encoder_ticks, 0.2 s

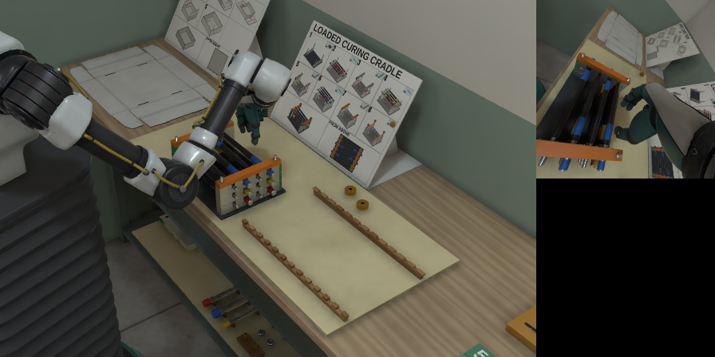R joints 34 20 98 54 -105 -44, 522 -247 154, -1 0 -100, 47 88 0, 41, tips 15 18 124, 24 74 126, 7 74 126, -10 41 66, -22 39 59. Torso joints 348. Base. Camera -617 -1262 1138, 62 52 -59, 64 -77 0
2431,2278,3159,2663,853,1553,41,15,18,124,24,74,126,7,74,126,-10,41,66,-22,39,59,348,0,0,2048

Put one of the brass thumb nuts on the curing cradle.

2440,2307,3125,2645,904,1594,41,15,18,124,24,75,125,7,74,126,-10,41,67,-22,40,59,348,0,0,2048
